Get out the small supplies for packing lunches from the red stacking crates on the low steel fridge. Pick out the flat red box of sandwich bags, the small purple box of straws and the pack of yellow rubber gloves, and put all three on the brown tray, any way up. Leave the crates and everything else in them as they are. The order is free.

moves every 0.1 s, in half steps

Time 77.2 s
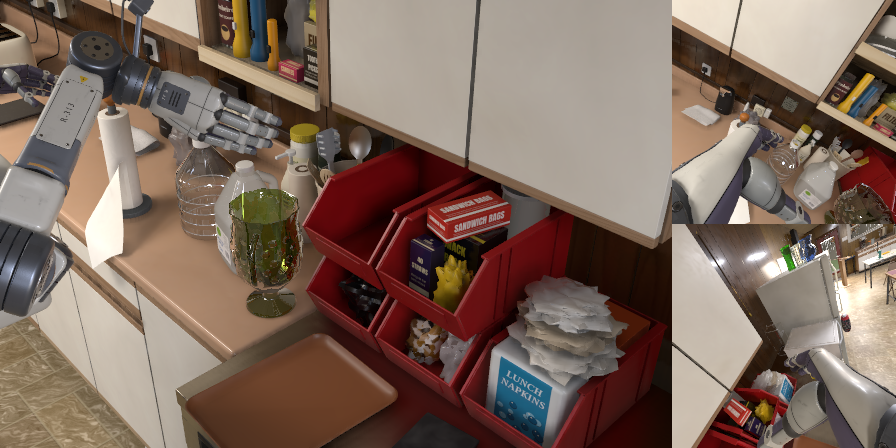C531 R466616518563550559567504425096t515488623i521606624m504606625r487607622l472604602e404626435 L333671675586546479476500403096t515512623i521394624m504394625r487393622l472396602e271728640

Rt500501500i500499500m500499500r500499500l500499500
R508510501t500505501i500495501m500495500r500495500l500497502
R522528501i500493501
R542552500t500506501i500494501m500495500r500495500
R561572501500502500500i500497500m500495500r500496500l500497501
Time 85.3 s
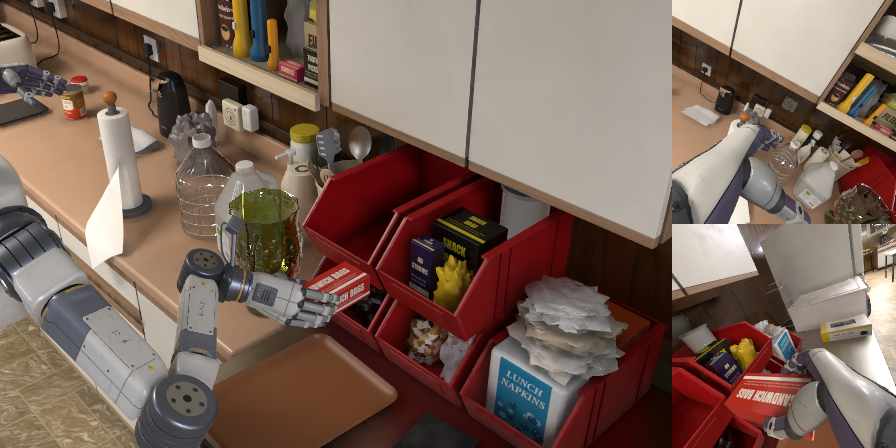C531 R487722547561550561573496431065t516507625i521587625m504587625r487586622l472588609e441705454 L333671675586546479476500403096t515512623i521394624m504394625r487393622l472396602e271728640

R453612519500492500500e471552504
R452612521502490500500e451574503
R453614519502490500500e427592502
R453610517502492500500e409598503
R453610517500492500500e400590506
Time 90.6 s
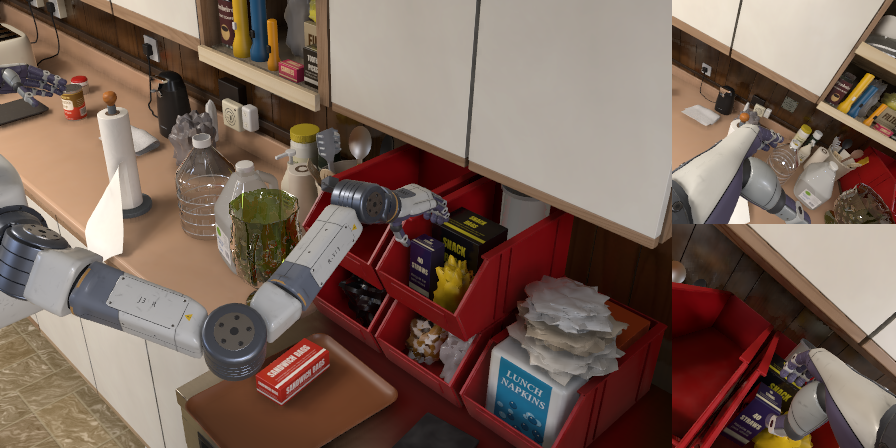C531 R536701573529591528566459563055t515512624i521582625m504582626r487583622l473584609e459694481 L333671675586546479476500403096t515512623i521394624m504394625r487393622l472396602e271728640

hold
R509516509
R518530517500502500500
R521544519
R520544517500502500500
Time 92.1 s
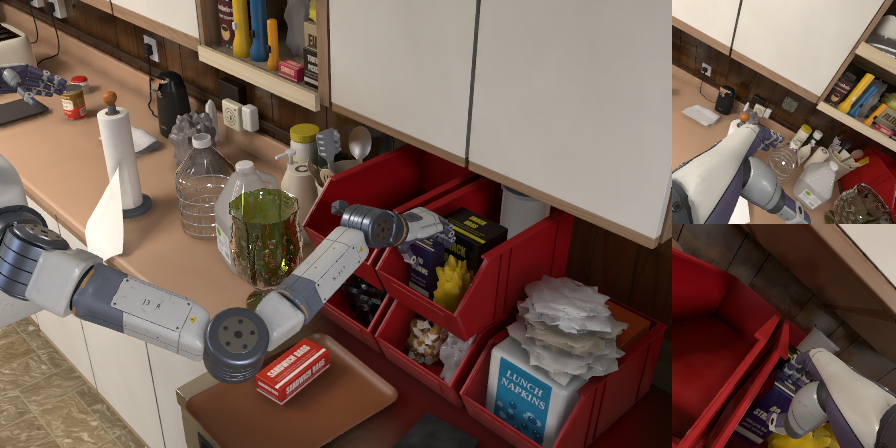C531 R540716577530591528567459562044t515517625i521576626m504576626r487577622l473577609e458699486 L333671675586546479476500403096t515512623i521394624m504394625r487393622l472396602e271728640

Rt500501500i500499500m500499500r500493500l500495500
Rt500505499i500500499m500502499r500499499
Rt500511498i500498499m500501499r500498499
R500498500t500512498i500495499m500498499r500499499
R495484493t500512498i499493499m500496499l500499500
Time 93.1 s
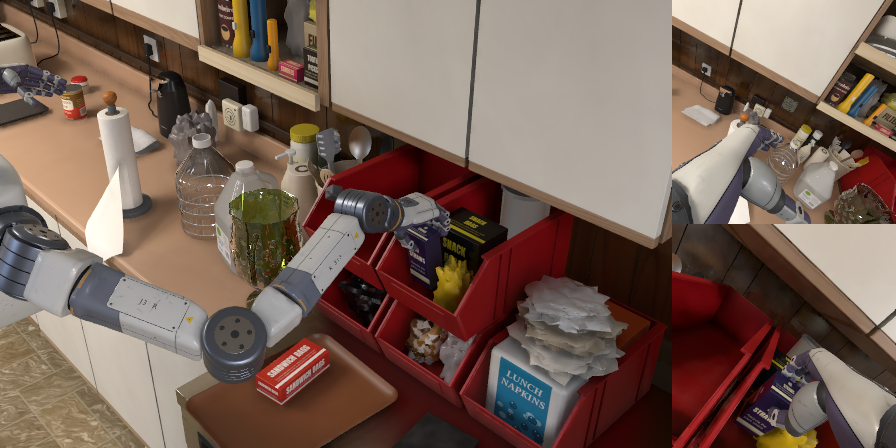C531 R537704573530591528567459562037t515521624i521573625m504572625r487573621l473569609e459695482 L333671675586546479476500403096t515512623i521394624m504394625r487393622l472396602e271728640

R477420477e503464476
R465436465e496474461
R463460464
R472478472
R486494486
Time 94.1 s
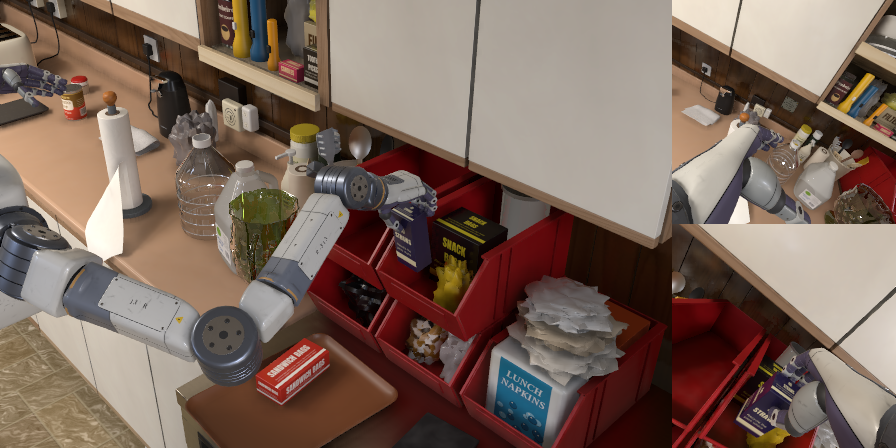C531 R530690565530591528567459562037t515521624i521573625m504572625r487573621l473569609e458689473 L333671675586546479476500403096t515512623i521394624m504394625r487393622l472396602e271728640

R462504470500506502500
R438508453500508502500
R424508441500510502500
R413512433499512504500
R409516430497514504500
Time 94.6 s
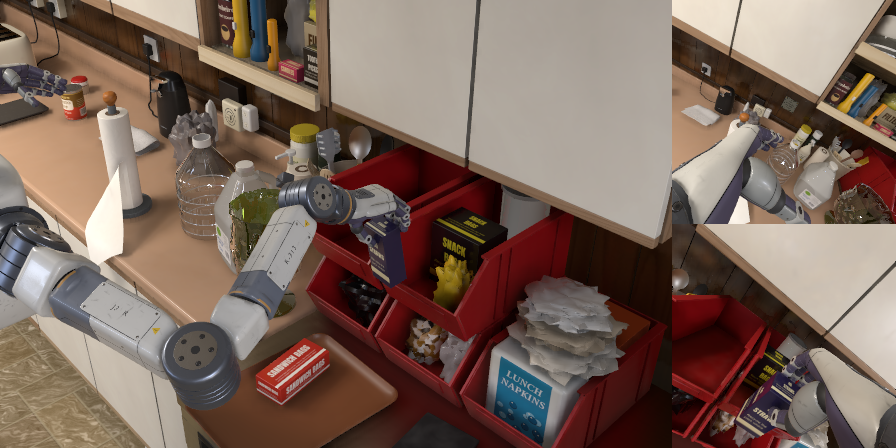C531 R515692554531592525572460557037t515521624i521573625m504572625r487573621l473569609e450683456 L333671675586546479476500403096t515512623i521394624m504394625r487393622l472396602e271728640

R408526434497516506500
R414540441497520506500
R427566457497526508500
R445586474497532510500
R472604498499536510500
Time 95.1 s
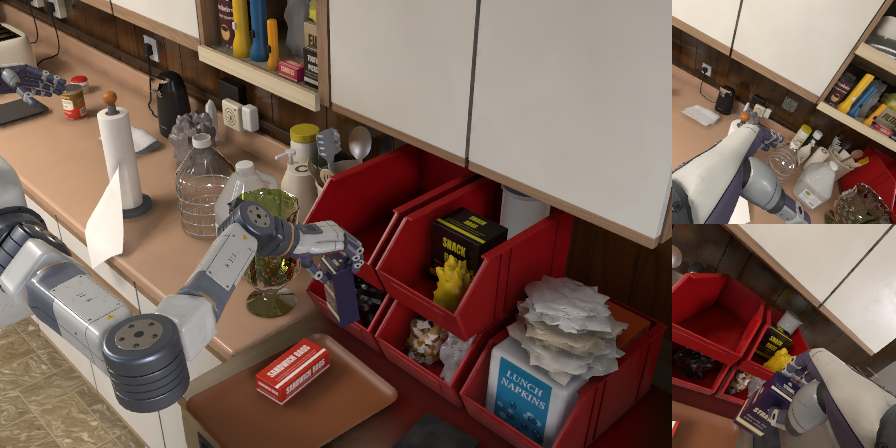C531 R495704541531594517583465543037t515521624i521573625m504572625r487573621l473569609e439668441 L332671675586546479476500403096t515512623i521394624m504394625r487393622l472396602e271728640

R494610515497536510500
R510612530497536510500e547610565
R519610535497534510500e542612577
R521606537497534508500e531608579
R521608537497532508500e521604582
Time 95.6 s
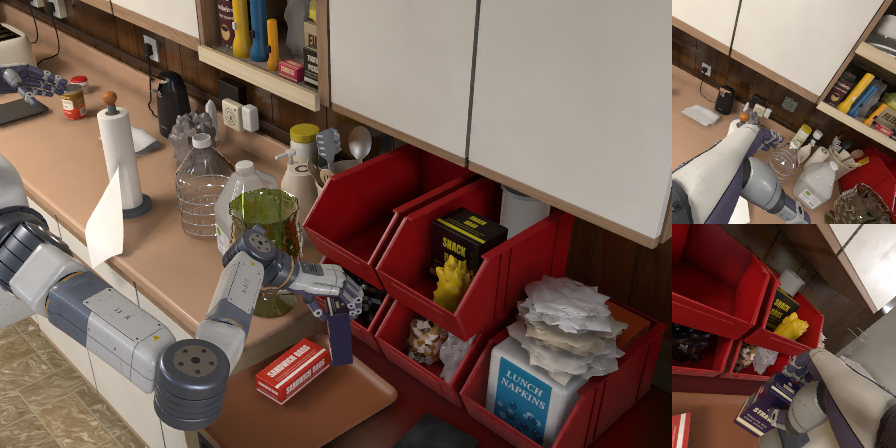C531 R497732547527596507595473516037t515521624i521573625m504572625r487573621l473569609e448692456 L333671675586546479476500403096t515512623i521394624m504394625r487393622l472396602e271728640

R517606535497530506500e511590576
R516602529497524504500e503572563
R510584516498514502500
R503564505
R500544498
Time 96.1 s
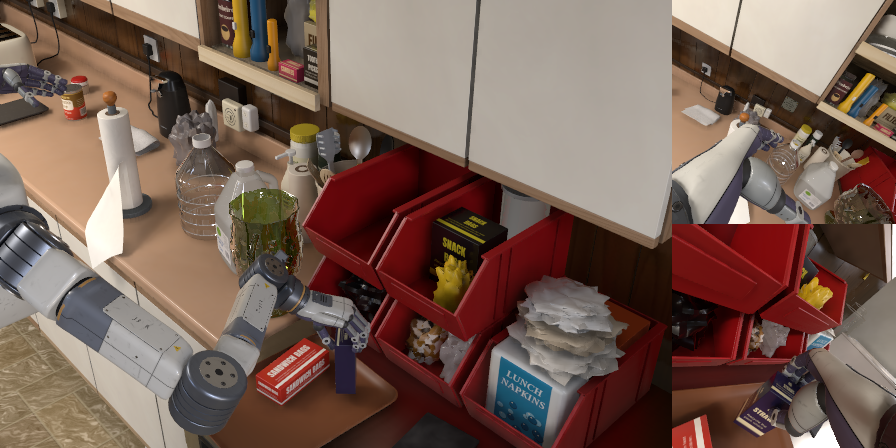C531 R500754552524597500597476500037t515521624i521573625m504572625r487573621l473569609e449708469 L333671675586546479476500403096t515512623i521394624m504394625r487393622l472396602e271728640

R498530498
R500516500
hold
hold
hold
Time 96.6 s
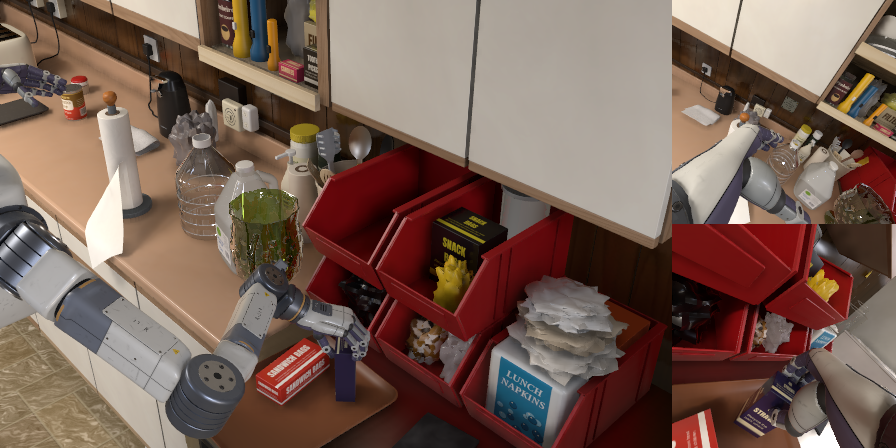C531 R500758552524597501597476500037t515521624i521573625m504572625r487573621l473569609e448710470 L333671675586546479476500403096t515512623i521394624m504394625r487393622l472396602e271728640

R500500500t500508499i500495500m500498500
R500498500t500503500i500498500m500499500r501500500
Rt500499500i500501500m500501500r500501500l500501500
R500498500t500497500i500503500m500503500r500503500l500504500
Rt500495500i500505500m500505500r499505500l500506500
R500494500t500499500i500501500m500501500r500502500l500507500
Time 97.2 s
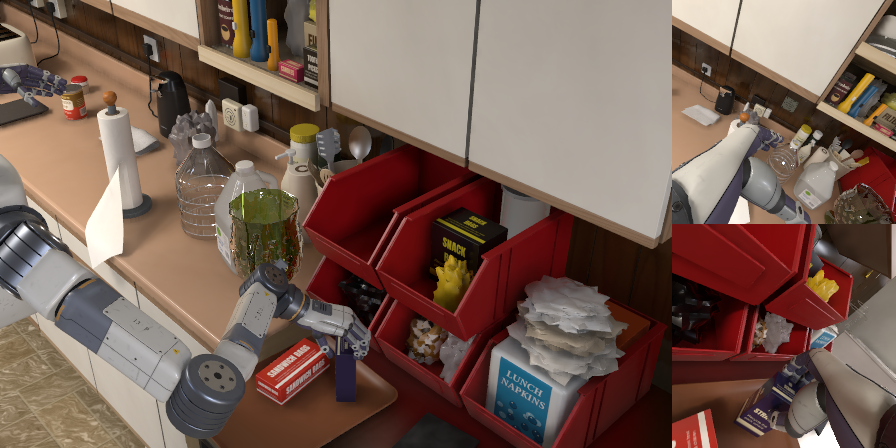C531 R500758552524597501597476501045t515517624i521577626m504577625r487577621l473574609e448709469 L333671675586546479476500403096t515512623i521394624m504394625r487393622l472396602e271728640

R500478500t500492500i500508500m500508500r500508500l500513500
R500458500t500495500i500505500m500505500r500505500l500509500
R505432497506506499500t500484500i500516500m500516500r500516500l500515498
R509414493512514498500t500480500i500517500m500520500r500520500l500517495
R520416489519520497500e509472491
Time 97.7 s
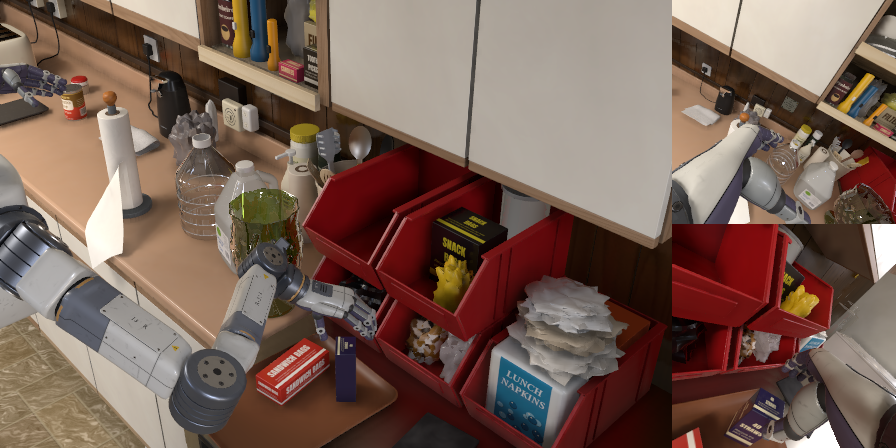C531 R501744551525597505597475494085t514497625i521596626m504596626r487597622l472597606e449706468 L333671675586546479476500403096t515512623i521394624m504394625r487393622l472396602e271728640

R526430486525524495500i500508499l500507497
R531438482527528496500i500504500
R531442482527528496500
R531440484527528494500
R531440484527528494500
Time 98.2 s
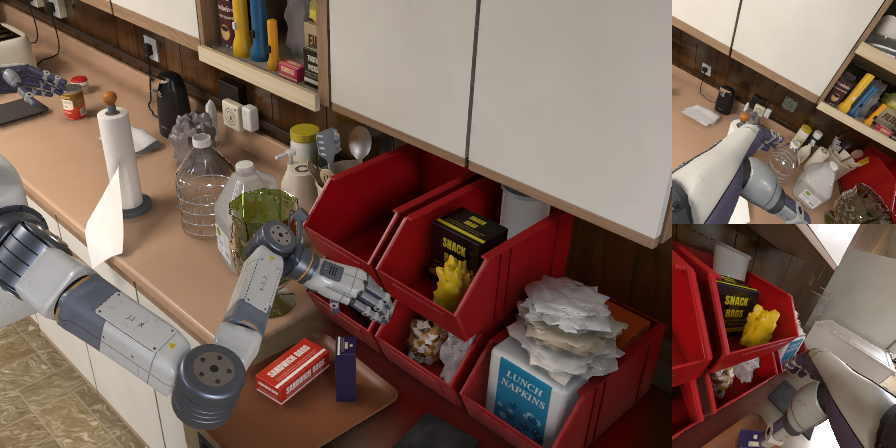C531 R509728548532592520591475466094t515492624i521601626m504601625r487601621l472601604e450702466 L333671675586546479476500403096t515512623i521394624m504394625r487393622l472396602e271728640

R530440486529528494500
R530440486529528496500
R532442486527528496500
R536446491527528494500e510496516
R545450498527528494500
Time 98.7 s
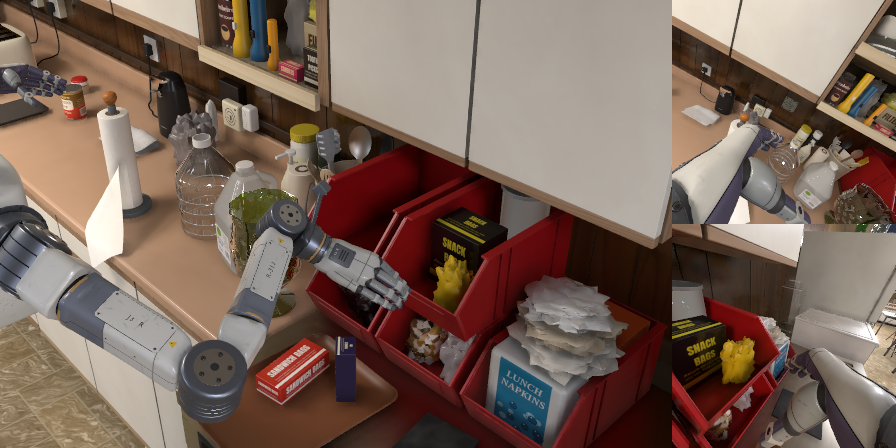C531 R517713545543584532578483440094t515492624i521601626m504601625r487601621l472601604e452701468 L333671675586546479476500403096t515512623i521394624m504394625r487393622l472396602e271728640

R556454506527528494500
R568460516527528496500
R579468526527528494500
R584476534525526494500
R582484536523522495500
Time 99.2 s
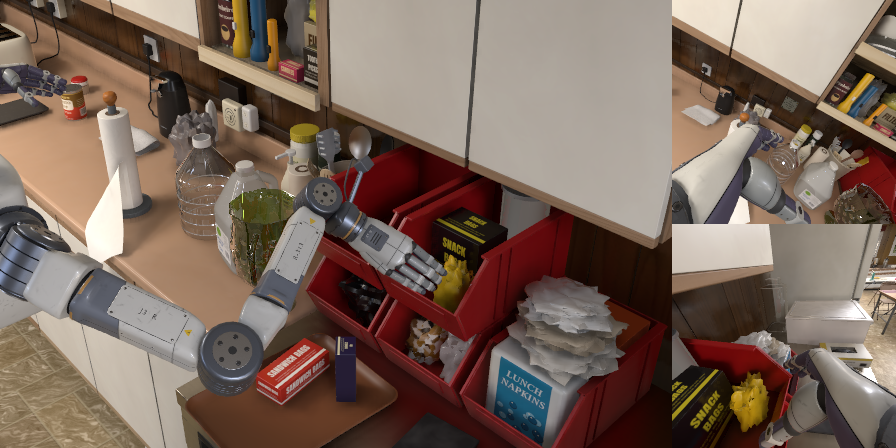C531 R536705551555574539562496421094t515492624i521601626m504601625r487601621l472601604e456704483 L333671675586546479476500403096t515512623i521394624m504394625r487393622l472396602e271728640

R564492531517516496500e515494563
R543496522510510497500
R521498511505506497500
hold
hold
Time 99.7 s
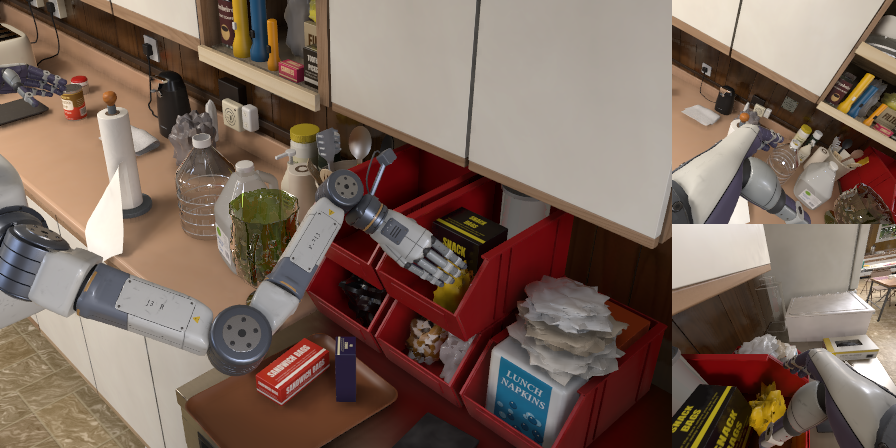C531 R544704554559571540556500417094t515492624i521601626m504601625r487601621l472601604e459703493 L333671675586546479476500403096t515512623i521394624m504394625r487393622l472396602e271728640

hold
hold
R503506505500506502500
R505510509497514504500
R508514515497524506500
R509516520497530508500
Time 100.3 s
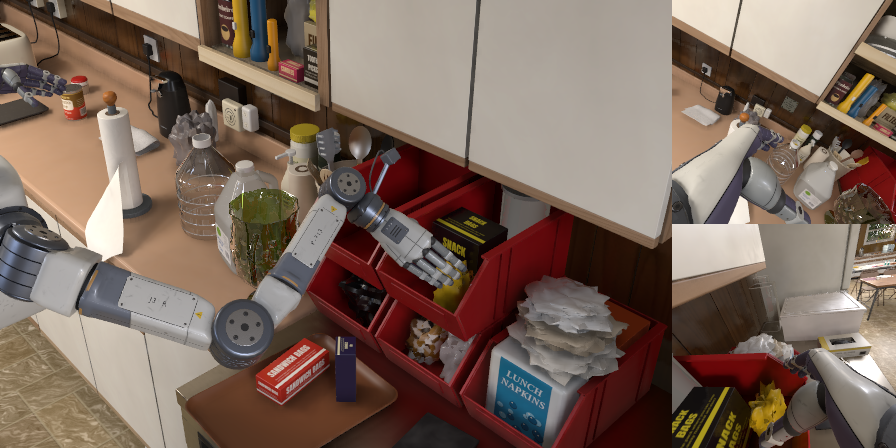C531 R545705555560572534549500413094t515492624i521601626m504601625r487601621l472601604e459703499 L333671674586546479476500403096t515512623i521394624m504394625r487393622l472396602e271728640

R511520524497534508500
R511522524497534508500
R513522520497528506500
R516526516497522504500
R523532511498514502500
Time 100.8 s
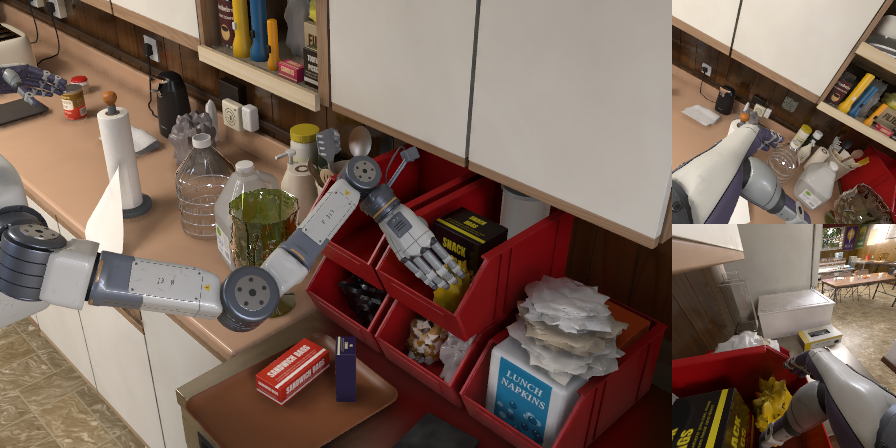C531 R548711560562576517526501403094t515492624i521601626m504601625r487601621l472601604e459699517 L333671675586546479476500403096t515512623i521394624m504394625r487393622l472396602e271728640

R527536510
R527534506
R521528505
R514516502
hold
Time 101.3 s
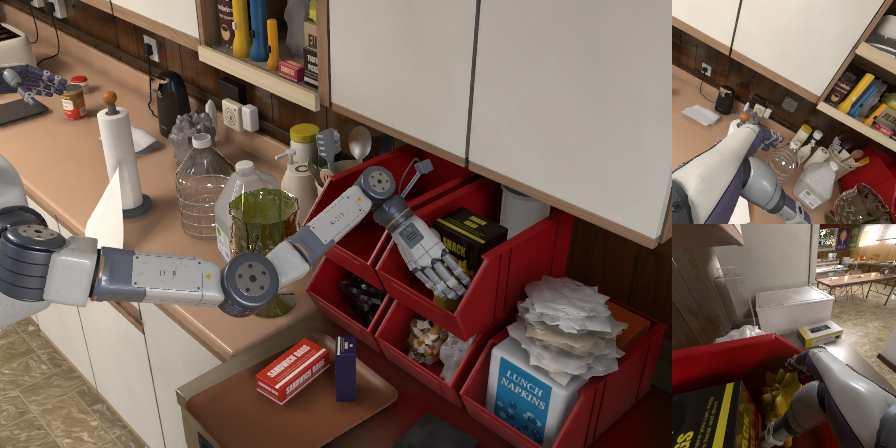C531 R554718562563577515523500403094t515492624i521601626m504601625r487601621l472601604e458698524 L333671675586546479476500403096t515512623i521394624m504394625r487393622l472396602e271728640

hold
Rt500504500i500498500m500495500r500495500l500496502
hold
R500500500t500504500i500497500m500495500r500495500
Rt500504500i500496500m500495500r500495500l500497502
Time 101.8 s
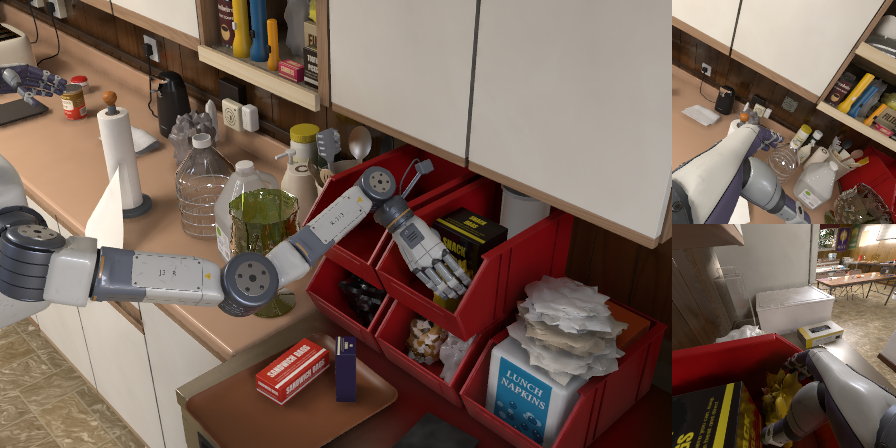C531 R554718561563577515523500403085t515497625i521598626m504596625r487596621l472597606e458698524 L333671675586546479476500403096t515512623i521394624m504394625r487393622l472396602e271728640

Rt500504500m500495500r500494500l500497501
Rt500504500i500497500m500495500r500495500l500496502
Rt500504500i500497500m500495500r500495500l500494502
Rt500504500i500497500m500495500r500495500l500495501
Rt500499500i500499500m500499500r500495500l500494501
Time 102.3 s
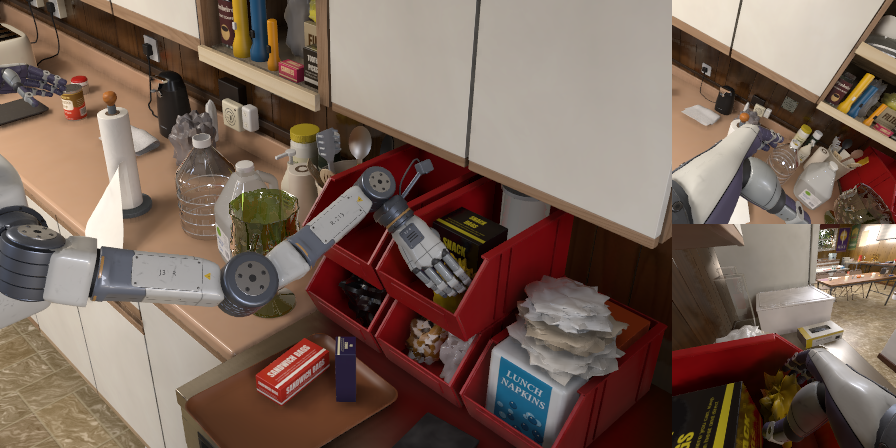C531 R554718561563576515523500403075t515502624i521594626m504589625r487587621l473587609e458698524 L333671675586546479476500403096t515512623i521394624m504394625r487393622l472396602e271728640

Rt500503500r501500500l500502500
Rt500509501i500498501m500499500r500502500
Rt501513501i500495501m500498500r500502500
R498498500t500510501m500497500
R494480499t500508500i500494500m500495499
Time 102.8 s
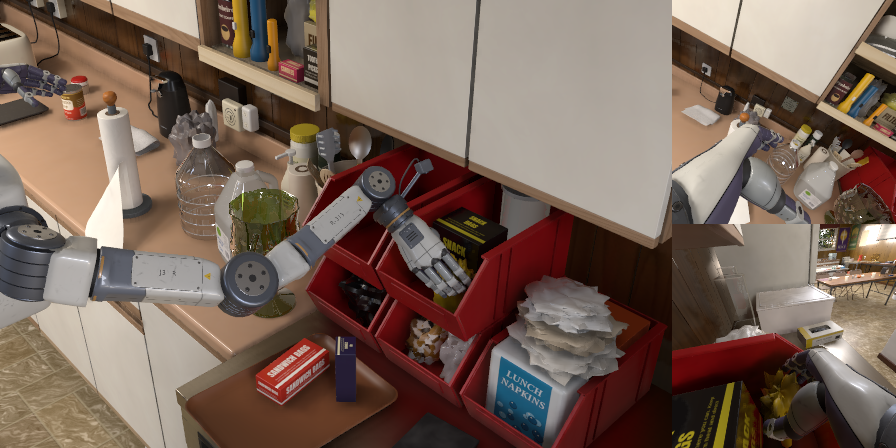C531 R554718562563577515523500403072t515505625i521594626m504590626r487588621l473590609e458698524 L333671675586546479476500403096t515512623i521394624m504394625r487393622l472396602e271728640

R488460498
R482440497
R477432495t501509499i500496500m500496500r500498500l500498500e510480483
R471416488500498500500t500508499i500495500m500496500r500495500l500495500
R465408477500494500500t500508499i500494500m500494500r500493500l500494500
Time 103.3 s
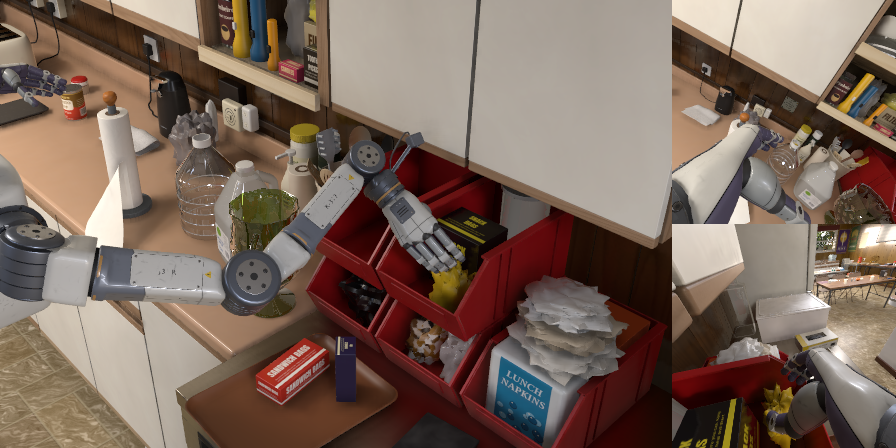C531 R548701560563576516524500403053t515516624i521586626m504583625r487584621l473586609e460694520 L333671675586546479476500403096t515512623i521394624m504394625r487393622l472396602e271728640

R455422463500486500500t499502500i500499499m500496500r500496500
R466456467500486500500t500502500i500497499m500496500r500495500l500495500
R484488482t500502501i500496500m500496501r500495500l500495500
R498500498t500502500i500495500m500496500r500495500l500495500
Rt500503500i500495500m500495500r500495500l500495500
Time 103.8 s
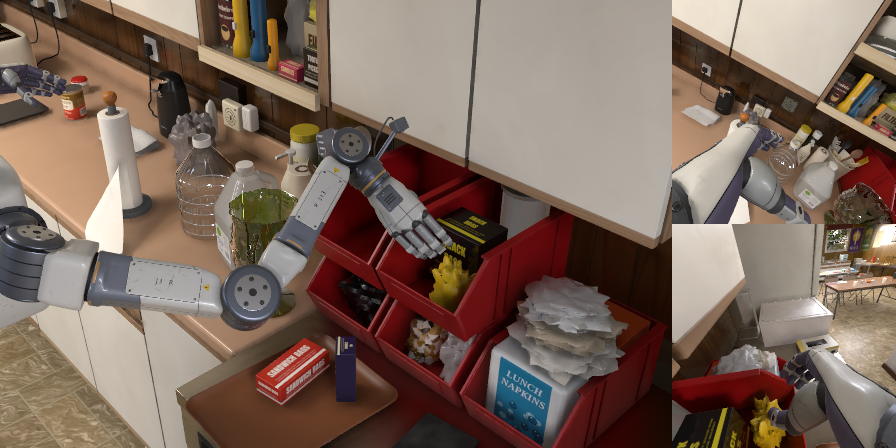C531 R543693555561576520531500405043t515520625i521580625m504576625r488577621l473578609e462695511 L333671674586546479476500403096t515512623i521394624m504394625r487393622l472396602e271728640

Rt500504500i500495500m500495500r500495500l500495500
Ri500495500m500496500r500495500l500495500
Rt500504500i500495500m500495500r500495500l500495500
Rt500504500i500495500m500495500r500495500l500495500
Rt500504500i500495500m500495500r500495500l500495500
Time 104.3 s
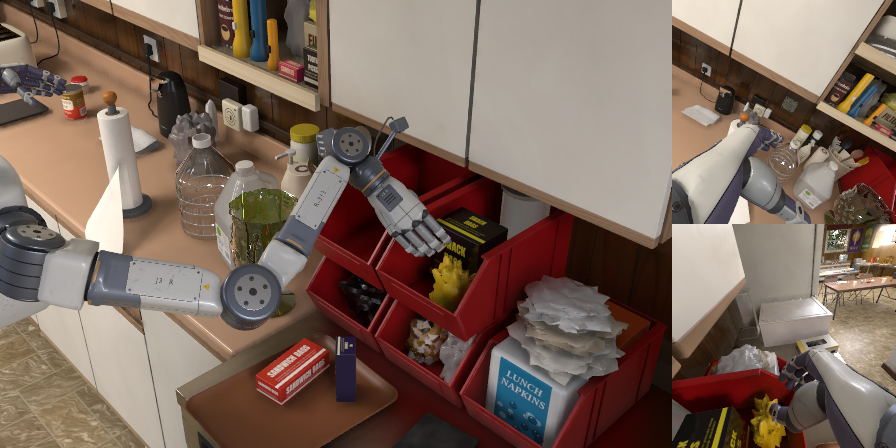C531 R543693555561576520531500405030t515526625i521572625m504569625r488569621l473570609e462695511 L333671674586546479476500403096t515512623i521394624m504394625r487393622l472396602e271728640

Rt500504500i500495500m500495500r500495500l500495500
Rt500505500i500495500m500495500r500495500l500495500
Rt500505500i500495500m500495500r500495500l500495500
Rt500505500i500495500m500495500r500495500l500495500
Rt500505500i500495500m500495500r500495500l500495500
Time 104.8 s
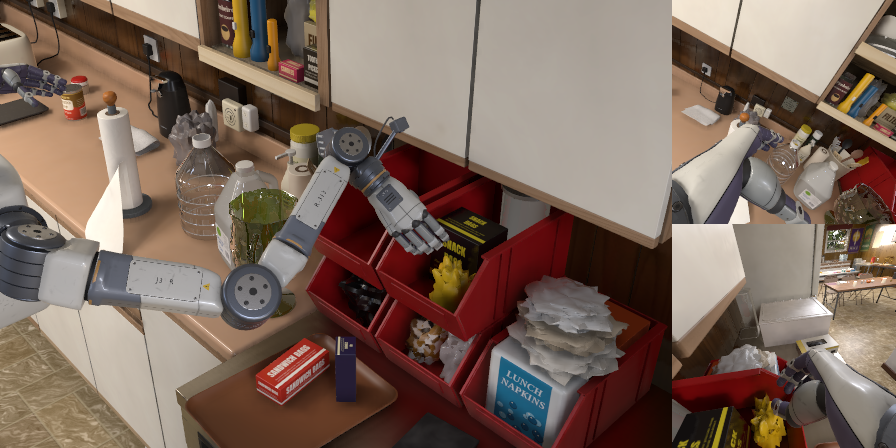C531 R543693555561576520531500405015t516533625i521564625m504561625r488561622l473562609e462695511 L333671675586546479476500403096t515512623i521394624m504394625r487393622l472396602e271728640

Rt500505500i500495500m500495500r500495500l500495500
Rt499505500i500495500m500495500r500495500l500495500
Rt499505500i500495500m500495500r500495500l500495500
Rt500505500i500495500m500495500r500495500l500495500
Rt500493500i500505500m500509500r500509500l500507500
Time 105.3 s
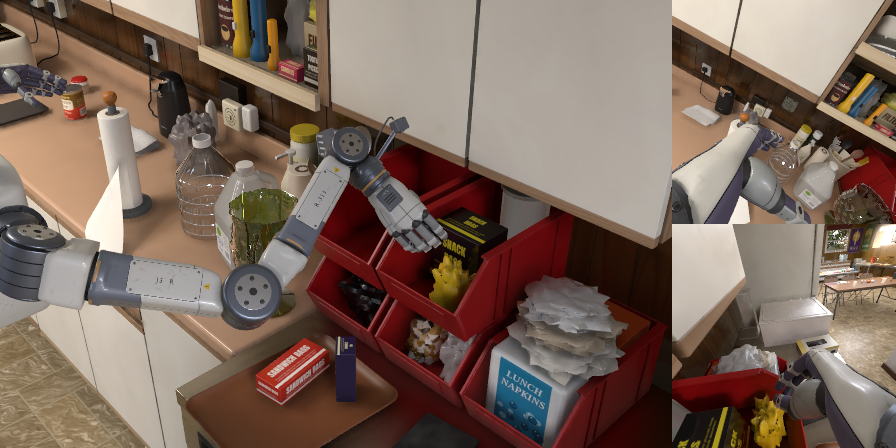C531 R543693555561576520531500405000t515540625i521557626m504553625r487553622l472554609e462695511 L333671675586546479476500403096t515512623i521394624m504394625r487393622l472396602e271728640

R500502500t500478500i500517500m500519500r500519500l500520500
R502504500500498502500t500468500i500524500m500532500r500531500l501526502
R502506500t500463500i500536500m500533501r500535500l498532497
R502506500500496502500t500472499i500528500m500524501r500526500l499525494
R502508502498496502500i500517499m500516499r500517499l500516494
